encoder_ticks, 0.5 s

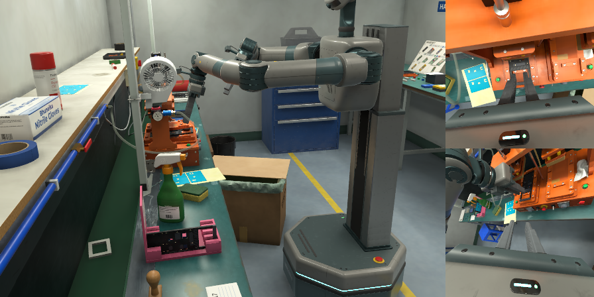R joints 80 59 -68 138 71 -62 93, 547 -134 278, 50 55 -67, 0 -77 -64, 30. L joints 90 8 -86 75 71 -87 68, 744 -33 176, 31 1 -95, 1 -100 0, 20. Torso joints 629. Base. Camera 784 1659 632, -11 -94 -33, -99 13 -3
2959,2716,1278,3614,2855,1346,3111,30,3068,2135,1074,2902,2861,1056,2817,20,629,0,0,2048

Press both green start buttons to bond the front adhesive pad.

2966,2718,1268,3614,2854,1352,3113,30,3041,2137,1048,2904,2843,1090,2828,20,630,0,0,2048
